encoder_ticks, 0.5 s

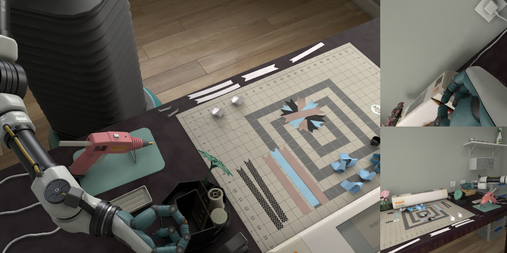R joints 27 56 51 141 -32 3, 594 -598 918, 79 61 3, 61 -79 -8, 0, tips 18 37 106, 19 54 108, 7 44 68, -10 41 60, -22 40 55. Torso joints 278. Camera 660 -802 1532, -17 55 -82, 96 29 0
2356,2682,2627,3653,1679,2078,0,18,37,106,19,54,108,7,44,68,-10,41,60,-22,40,55,278

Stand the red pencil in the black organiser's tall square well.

2356,2683,2624,3654,1676,2077,3,18,31,107,18,60,108,7,44,68,-10,41,60,-21,40,55,278
